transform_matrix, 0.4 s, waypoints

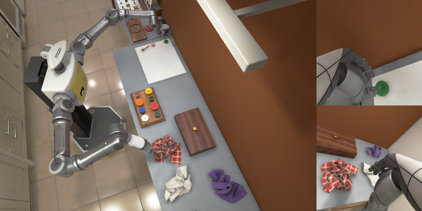R 577 -457 1117, 0 0 -100, 97 -26 0, 104, tips 9 -10 133, 25 112 135, 7 113 135, -11 113 131. L 735 614 923, 0 0 -100, -83 -56 0, 21, tips 16 -32 134, 26 -70 135, 6 -69 135, -11 -44 71. Base. Camera 723 -833 2366, -3 46 -89, 100 1 -3
right matrix: 0.259 0.966 -0.001 0.577 0.966 -0.259 -0.002 -0.457 -0.002 -0.001 -1.000 1.117; gripper: 0.104; thumb: 0.009 -0.010 0.133; index: 0.025 0.112 0.135; middle: 0.007 0.113 0.135; ring: -0.011 0.113 0.131
left matrix: 0.565 -0.825 -0.004 0.735 -0.825 -0.565 -0.003 0.614 0.001 0.005 -1.000 0.923; gripper: 0.021; thumb: 0.016 -0.032 0.134; index: 0.026 -0.070 0.135; middle: 0.006 -0.069 0.135; ring: -0.011 -0.044 0.071
base: 0.000 0.000 0.000

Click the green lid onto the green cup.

right matrix: 0.259 0.966 -0.001 0.577 0.966 -0.259 -0.001 -0.457 -0.002 -0.001 -1.000 1.117
left matrix: 0.565 -0.825 -0.003 0.735 -0.825 -0.565 -0.003 0.611 0.000 0.004 -1.000 0.884; index: 0.026 -0.069 0.135
